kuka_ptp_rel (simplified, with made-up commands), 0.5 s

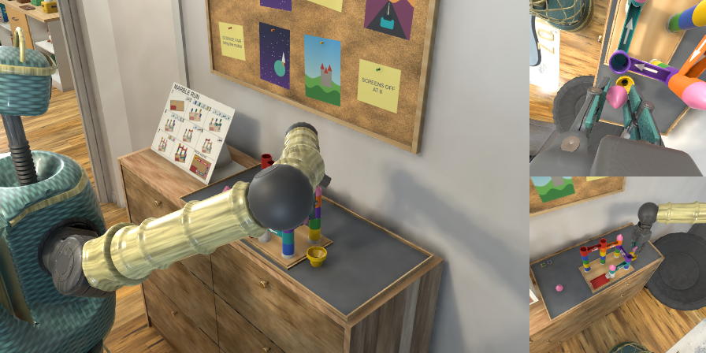R joints 145 52 38 114 -64 -75 -44, 660 -315 188, 0 -1 -100, 100 -3 0, 34. Torso joints 670. Base. Camera -244 -1204 1026, 57 66 -49, 75 -67 -3

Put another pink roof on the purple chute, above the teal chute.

PTP_REL {A1 0.64, A2 -3.48, A3 3.14, A4 0.86, A5 3.31, A6 -0.46, A7 3.53}
GRIP(0.0)
